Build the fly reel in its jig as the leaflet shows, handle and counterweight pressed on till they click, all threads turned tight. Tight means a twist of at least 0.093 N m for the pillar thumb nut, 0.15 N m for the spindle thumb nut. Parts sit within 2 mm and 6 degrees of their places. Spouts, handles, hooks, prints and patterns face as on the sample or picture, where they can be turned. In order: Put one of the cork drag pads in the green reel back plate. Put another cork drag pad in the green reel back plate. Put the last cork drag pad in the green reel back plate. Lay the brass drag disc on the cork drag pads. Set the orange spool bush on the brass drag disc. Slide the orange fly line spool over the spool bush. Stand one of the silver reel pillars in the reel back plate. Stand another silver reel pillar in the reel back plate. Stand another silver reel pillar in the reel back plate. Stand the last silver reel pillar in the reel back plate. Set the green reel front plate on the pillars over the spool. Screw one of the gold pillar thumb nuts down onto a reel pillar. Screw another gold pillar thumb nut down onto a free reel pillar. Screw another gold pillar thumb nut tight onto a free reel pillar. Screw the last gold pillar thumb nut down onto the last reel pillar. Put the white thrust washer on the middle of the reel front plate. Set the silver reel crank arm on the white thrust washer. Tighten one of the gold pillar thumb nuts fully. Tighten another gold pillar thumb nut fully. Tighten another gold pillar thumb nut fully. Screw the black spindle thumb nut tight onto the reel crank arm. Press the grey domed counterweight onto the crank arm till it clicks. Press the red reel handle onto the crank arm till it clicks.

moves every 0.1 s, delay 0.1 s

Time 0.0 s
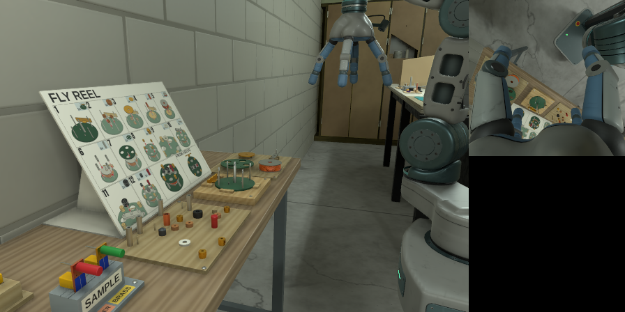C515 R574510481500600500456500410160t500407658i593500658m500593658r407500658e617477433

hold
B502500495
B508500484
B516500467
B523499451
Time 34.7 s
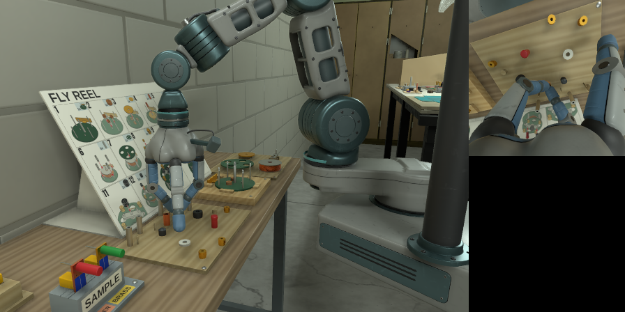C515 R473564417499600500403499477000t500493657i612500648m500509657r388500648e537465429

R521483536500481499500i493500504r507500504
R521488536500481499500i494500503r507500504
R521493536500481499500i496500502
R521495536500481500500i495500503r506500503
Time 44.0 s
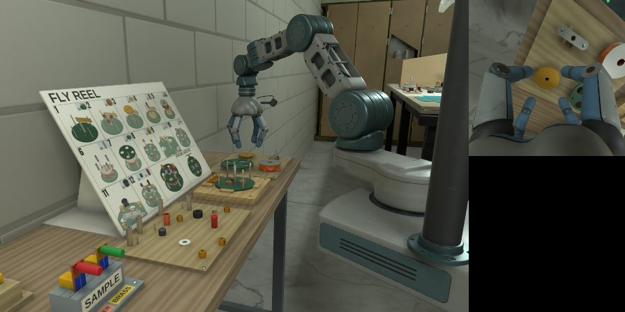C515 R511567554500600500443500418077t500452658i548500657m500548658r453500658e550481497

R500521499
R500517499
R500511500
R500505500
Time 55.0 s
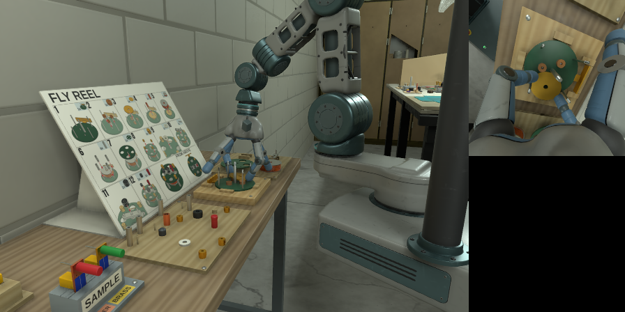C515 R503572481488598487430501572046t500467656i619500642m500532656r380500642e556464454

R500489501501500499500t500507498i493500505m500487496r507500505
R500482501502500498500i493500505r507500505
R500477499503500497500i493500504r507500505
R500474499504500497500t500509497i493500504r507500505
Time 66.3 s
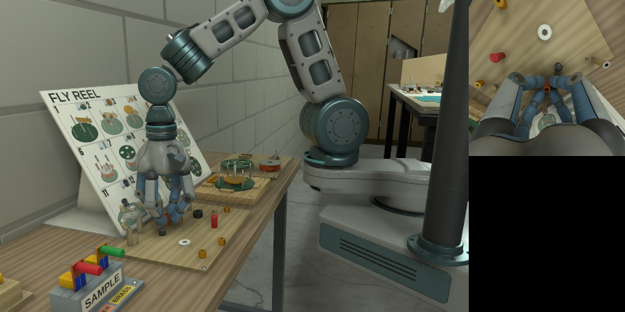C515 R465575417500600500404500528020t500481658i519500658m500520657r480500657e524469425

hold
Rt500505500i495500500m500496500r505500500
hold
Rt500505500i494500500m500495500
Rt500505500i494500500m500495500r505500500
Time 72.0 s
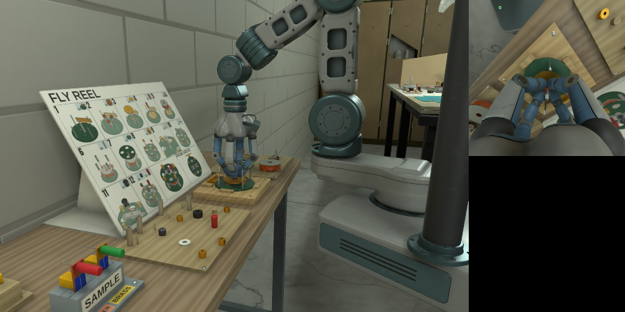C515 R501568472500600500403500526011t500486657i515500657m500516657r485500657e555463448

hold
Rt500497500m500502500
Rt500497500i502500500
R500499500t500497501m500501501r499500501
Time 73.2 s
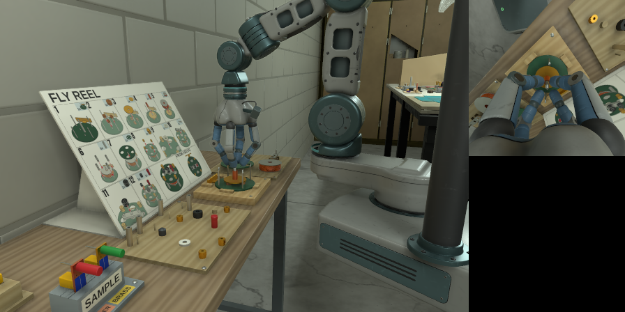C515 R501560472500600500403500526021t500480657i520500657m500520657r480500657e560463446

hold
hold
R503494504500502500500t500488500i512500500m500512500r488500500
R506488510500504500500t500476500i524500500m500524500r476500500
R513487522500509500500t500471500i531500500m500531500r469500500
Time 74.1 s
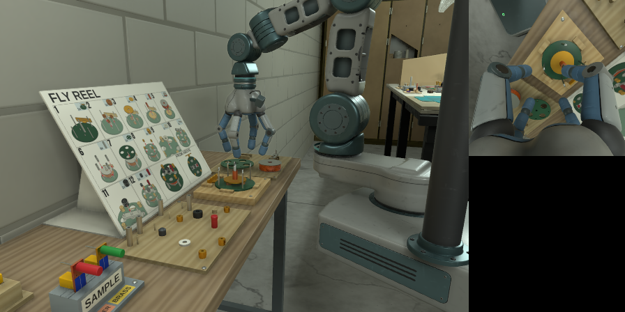C515 R510555487500600500412500547084t500448658i552500657m500552658r448500658e565463449

R526501543500518500500
R526503543500518500500
R525505542501518500500
R523511538501517499500
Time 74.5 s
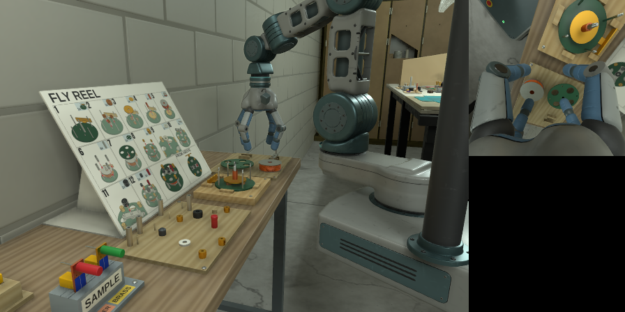C515 R521555505499600499428500569086t500448658i553500657m500553658r447500658e565463456

R520517532501515499500
R513518522500510500500
R506515511500505500500
R502509504
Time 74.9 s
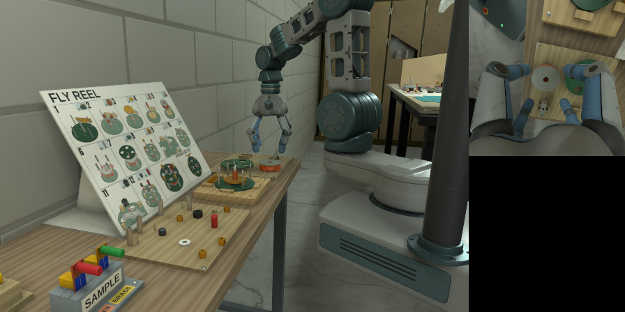C515 R528562517500600499442501581086t500448658i553500657m500553658r447500658e563464464

R501504500501500500500
hold
hold
R499506500
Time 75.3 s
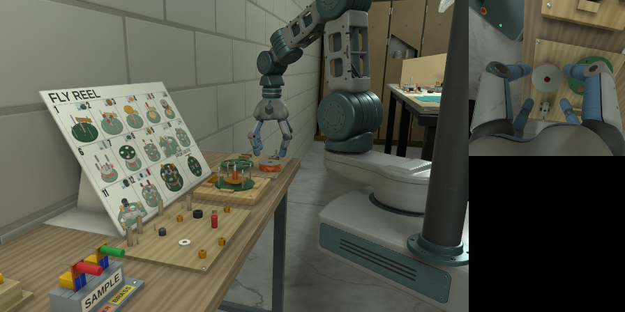C515 R528564518500600500442500582086t500448658i553500657m500553658r447500658e563464464

R499513500
R500519500
R500521500
R500518500
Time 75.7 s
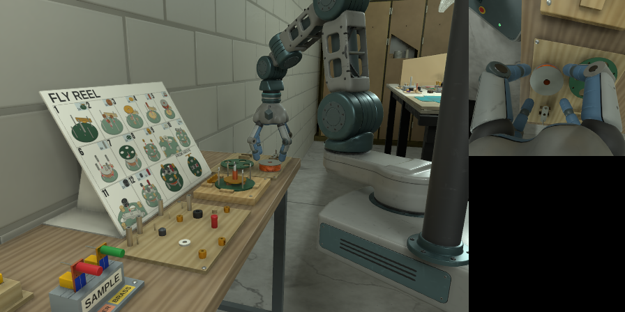C515 R528570518500600500442500582086t500448658i553500657m500553658r447500658e560465468

R500511500
R500505500
hold
hold
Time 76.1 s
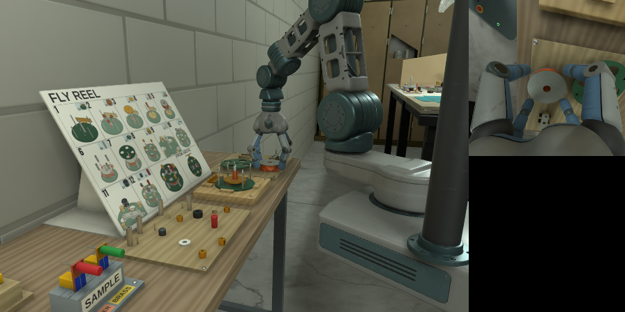C515 R528574518500600500442500582086t500448658i553500657m500553658r447500658e559465469

hold
Rt500512500i488500500m500488500r512500500
hold
Rt500512500i488500500m500488500r512500500
Rt500503499i495500499m500495499r505500499
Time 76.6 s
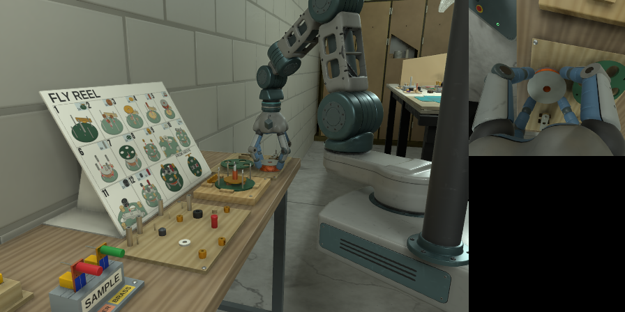C515 R528574518500600500442500582066t500458658i543500657m500543658r457500658e559465469

Rt500507498i490500497m500489497r511500497
Rt500513496i481500494m500480493r519500494
Rt500515495i478500493m500476492r523500493
Rr522500493
R500497500
R500492500
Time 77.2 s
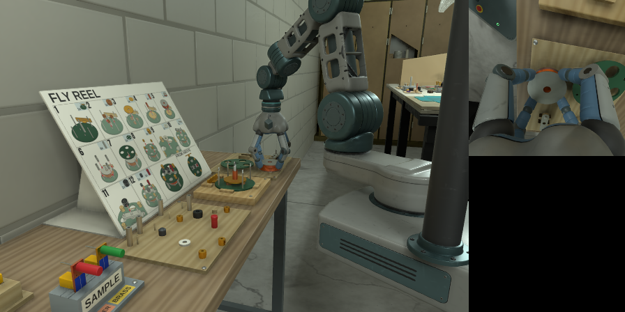C515 R528574518500600500442500582063t500460657i541500657m500542657r459500657e559465469

R499483498
R497473494500499500500
R492466487500496500500
R486465477500494500500
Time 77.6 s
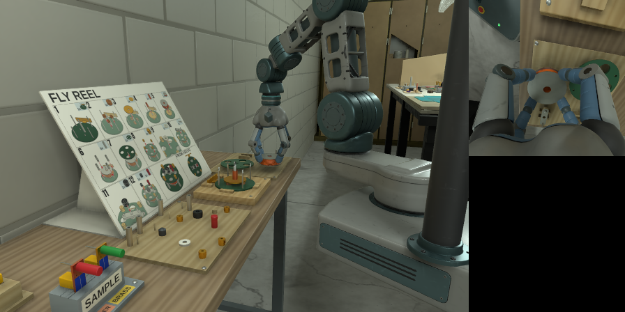C515 R527565516500600500441500581063t500460657i541500657m500542657r459500657e563464462

R481470468500492500500
R477477463500490500500
R476485460499488499500
R475492458499488499500
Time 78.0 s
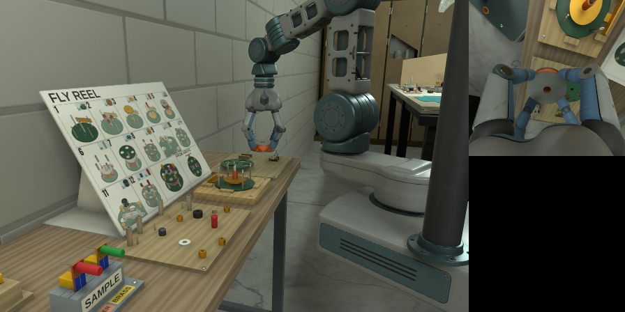C515 R519554502500600501431499573063t500460657i541500657m500542657r459500657e565463451

R474497457499488500500
R474499456499488500500
R475500459500489500500
R477500462500490500500
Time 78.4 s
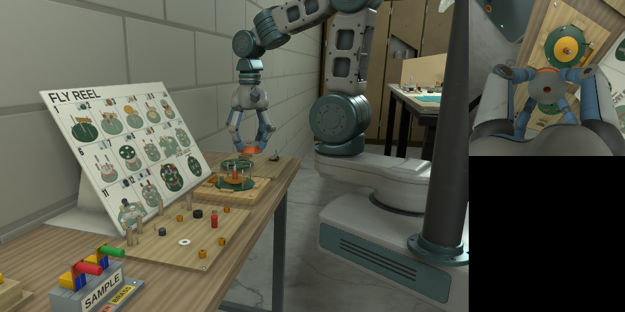C515 R508553484501600500420500560063t500460657i541500657m500542657r459500657e564463445

R482499469499492501500
R488499479499494501500
R493500489
R497500496500499500500
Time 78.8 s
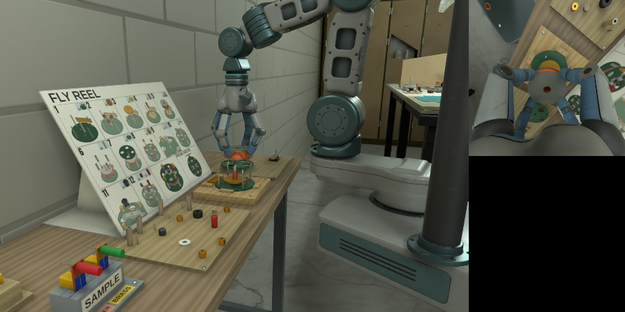C515 R501552473500600500414500551063t500460657i541500657m500542657r459500657e562463443

hold
hold
R500506501
R500513501
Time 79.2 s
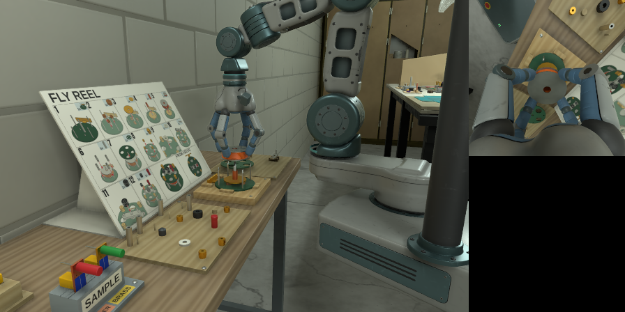C515 R500553472500600500414500550063t500460657i541500657m500542657r459500657e562463443

R501519500
R501520500
R500516500
R500511500
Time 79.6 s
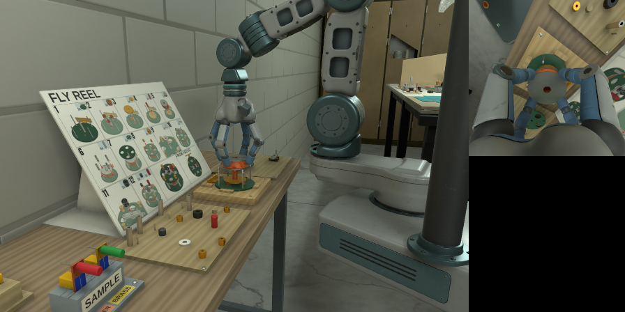C515 R501561472500600500414500550063t500460657i541500657m500542657r459500657e558463444

hold
R501503500
hold
hold
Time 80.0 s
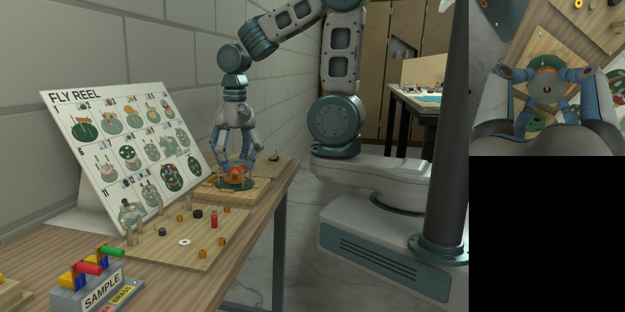C515 R500562472500600500414500550063t500460657i541500657m500542657r459500657e558463445

R500502500
R499501500
hold
R500501499
hold
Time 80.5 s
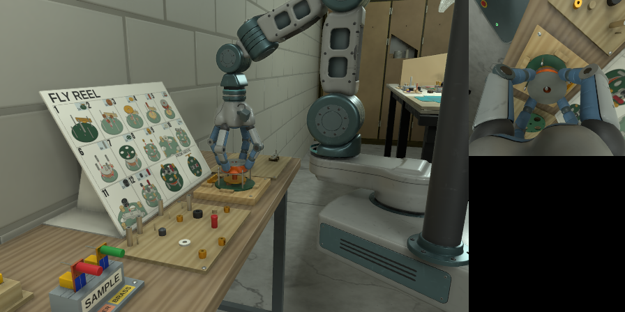C515 R500562472500600500414500550063t500460657i541500657m500542657r459500657e558463445

R501501499
R502501500
hold
R502501501
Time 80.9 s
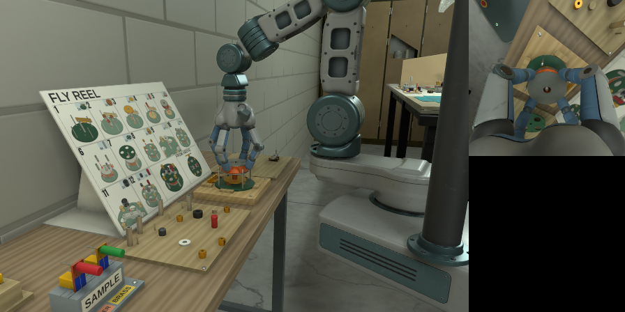C515 R501562472500600500414500550063t500460657i541500657m500542657r459500657e558463444

hold
R500500501
R499500501
R498500501
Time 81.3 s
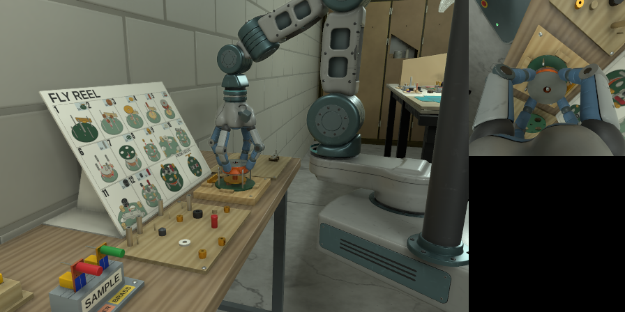C515 R501562472500600500414500550063t500460657i541500657m500542657r459500657e558463445

hold
R500500499
R501501499
hold
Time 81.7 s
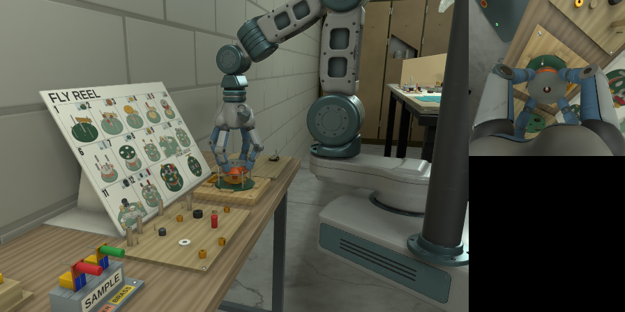C515 R500563472500600500414500550063t500460657i541500657m500542657r459500657e558463445

hold
hold
R500505500
R500511500
R500513500
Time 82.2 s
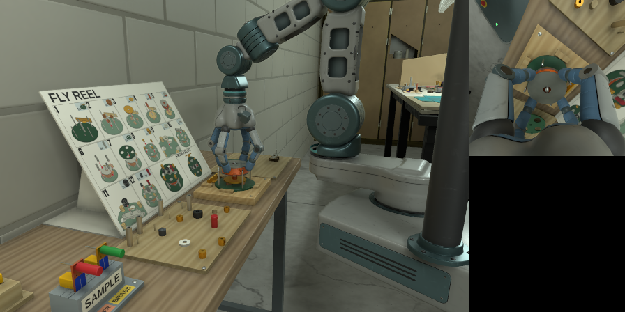C515 R500564472500600500414500550063t500460657i541500657m500542657r459500657e556463445

R500510500
R501506500
Rt500513497i478501493m501477492r522501493
hold
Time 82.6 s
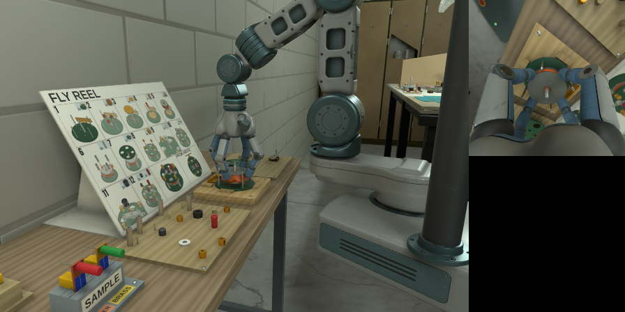C515 R500568472500600500414500550063t500460657i541500657m500542657r459500657e555463446

hold
Rt500507498i489500497m500488497r511500497
Rt500500499i501500500m500501500r501500500
Rt500498500i502500500m500502500r498500500
Rt500496500i504500500m500504500r496500500
Rt500493500i507500500m500507500r492500500
Rt500493500i507500500m500507500
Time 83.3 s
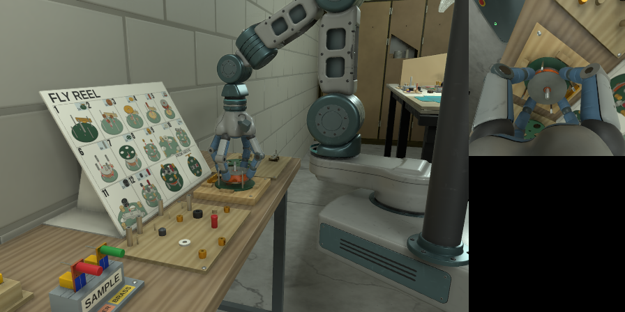C515 R501568472500600500414500550072t500455657i545500657m500546657r455500657e555463446

Ri505500500m500504500
Rr498500500
R500497500
R500491500
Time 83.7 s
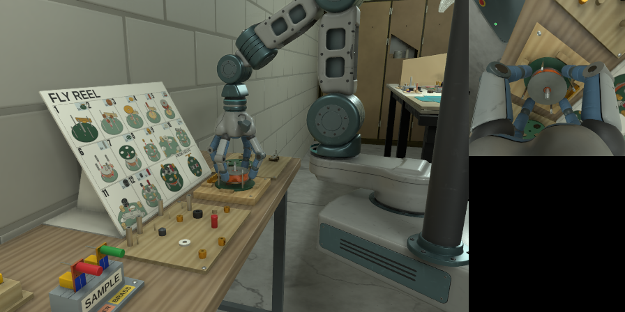C515 R500568472500600500414500550080t500450657i550500657m500550657r450500657e555463446

R500482500
R500473500
R500471500
R500477500
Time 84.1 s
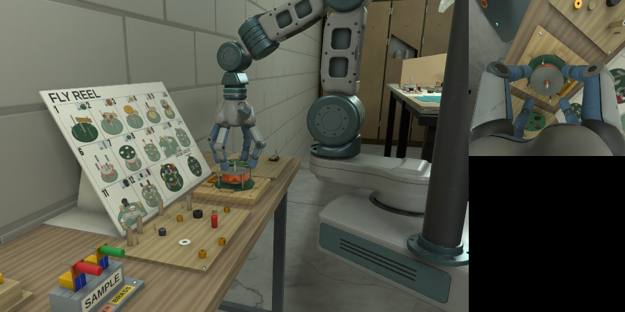C515 R501558472500600500414500550080t500450657i550500657m500550657r450500657e560463444

R500486500
hold
R500499500
hold
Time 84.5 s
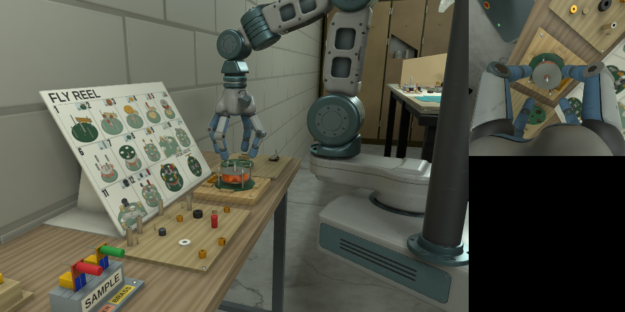C515 R500554472500600500414500550080t500450657i550500657m500550657r450500657e562463443

hold
Rt500497501i504500502m500502501r496500501
Rt500487504i522500503m500513503r480500502
Rt500475504i544500499m500528503r453500498
Rt500467501i564500483m500534501r440500488
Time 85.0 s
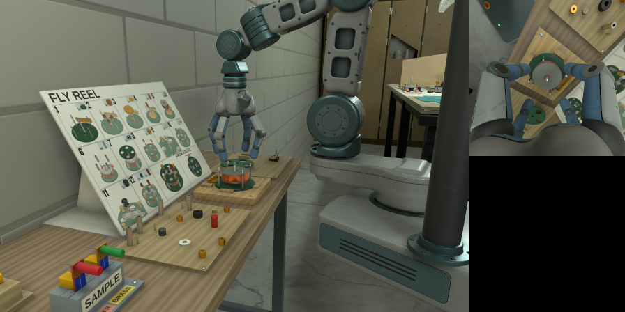C515 R500554472500600500414500550104t500438660i569500660m500561660r432500660e561463443

Rt500470497i549500483m500533497r452500485
Rt500480496i531500484r466500481
Ri515500489r484500488
Ri509500493m500504499r489500491
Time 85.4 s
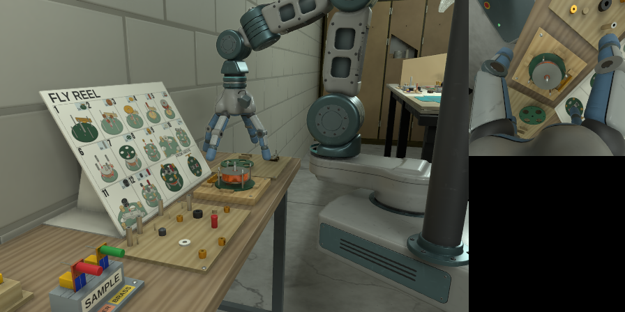C515 R500554472500600500414500550160t500408657i618500643m500592658r381500642e561463443

Rt500499500
R500499500t500513500m500488500
R499497499t500513500i501500499
R497495496500501500500t500511500m500489500
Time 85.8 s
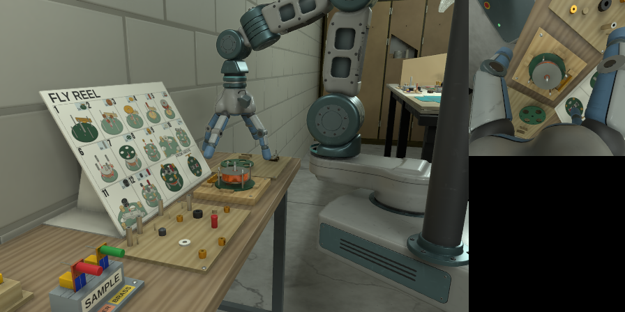C515 R500554472500600500414500550149t500417658i624500638m500585658r376500638e562463443

R495494493500502500500t500511499m500490499
R492494489500503500500t500512500m500489500
R489496485500504500500t500512500m500489500
R487498481500505500500t500512500m500488500
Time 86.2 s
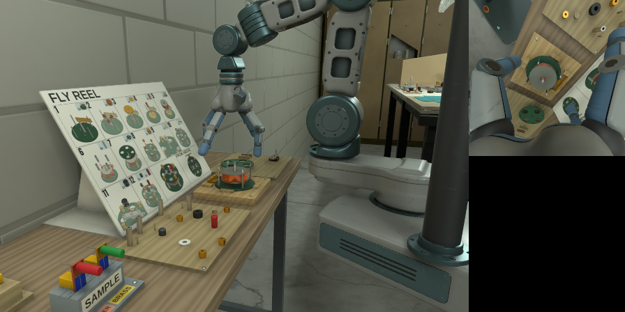C515 R497551468500600500416500554124t500430657i624500638m500573658r376500638e560463441

R486499479500506500500t500512500m500489500
R485499478500507500500t500512500m500489500
R484500478499507500500t500512500m500488500
R484500478499506500500t500512500m500488500
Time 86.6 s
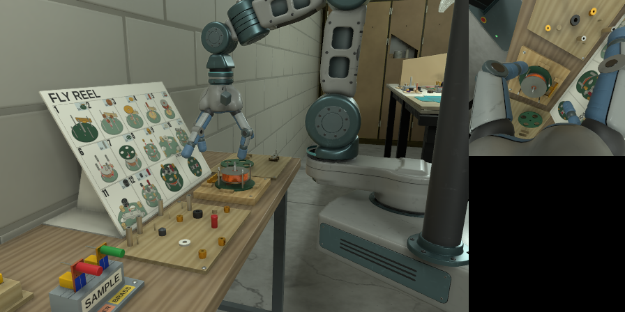C515 R491551459500600500422500562096t500445658i624500638m500560658r376500638e556463438

R484500478500506500500t500512500m500488500
R484501478500507501500t500512500m500488500
R484502478500507501500t500512500m500488500
R485504479500506500500t500512500m500487500
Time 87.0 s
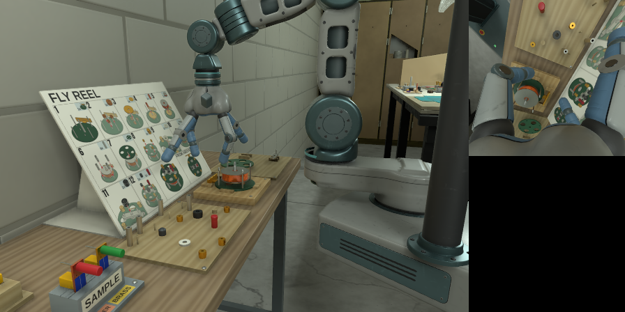C515 R484551449500600500428500570068t500460658i624500638m500546658r376500638e551463435

R485505479500506500500t500512500m500487500
R486506481500505501500t500512500m500487500
R489508484500504501500t500512500m500487500
R491509486499504500500t500505500m500487500
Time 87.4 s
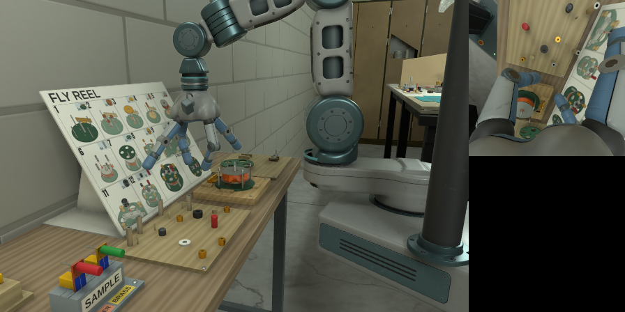C515 R478554441500600501434500575038t500474658i624500638m500531658r376500638e545464432

R491510487499504500500t500505500m500492500
R492511490500503500500t500509497i498500502m500488495r502500502
R495511493t500503500i501500500m500496500r499500500
R497509496500501501500t500508496i497500502m500486494r503500502
